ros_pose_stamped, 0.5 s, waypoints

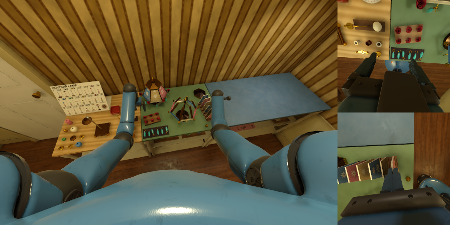R 615 -447 180, 8 -32 -94, -97 -25 1, 3. L 605 203 254, 0 0 -100, 0 -100 0, 94. Base. Camera 100 -5 983, 54 -3 -84, -6 -100 0
right_pose: {position: {x: 0.6155, y: -0.4468, z: 0.1795}, orientation: {x: 0.780, y: -0.602, z: 0.132, w: 0.106}}
right_gripper: {position: 0.0029}
left_pose: {position: {x: 0.6048, y: 0.2029, z: 0.2537}, orientation: {x: -1.000, y: 0.000, z: 0.000, w: 0.000}}
left_gripper: {position: 0.0940}
base: {forward: 0.0000, left: 0.0000, turn_left: 0.000}

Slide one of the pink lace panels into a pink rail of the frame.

right_pose: {position: {x: 0.6272, y: -0.3504, z: 0.2277}, orientation: {x: 0.886, y: -0.439, z: 0.057, w: 0.137}}
right_gripper: {position: 0.0000}
left_pose: {position: {x: 0.6046, y: 0.2033, z: 0.2538}, orientation: {x: -1.000, y: 0.000, z: 0.000, w: 0.000}}
